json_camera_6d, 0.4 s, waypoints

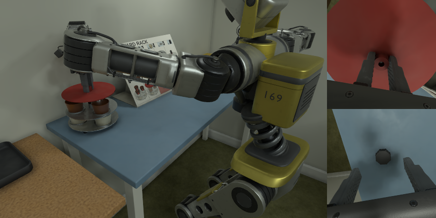R 434 -240 1267, 1 89 46, -84 -24 48, 73. L -289 -82 838, 0 89 46, 23 -45 86, 23. Base. Camera 463, 0 -89 -46
{"right": {"position": [0.434, -0.240, 1.267], "rotation": [-0.541, 0.390, -0.746, -0.841, -0.242, 0.483], "gripper": 0.073}, "left": {"position": [-0.289, -0.082, 0.838], "rotation": [-0.974, -0.104, 0.203, 0.228, -0.450, 0.863], "gripper": 0.023}, "base": [0.000, 0.000, 0.000]}

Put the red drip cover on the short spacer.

{"right": {"position": [0.434, -0.240, 1.267], "rotation": [-0.541, 0.390, -0.746, -0.841, -0.243, 0.483], "gripper": 0.073}, "left": {"position": [-0.289, -0.076, 0.841], "rotation": [-0.974, -0.104, 0.203, 0.228, -0.450, 0.863], "gripper": 0.000}, "base": [0.000, 0.000, 0.000]}
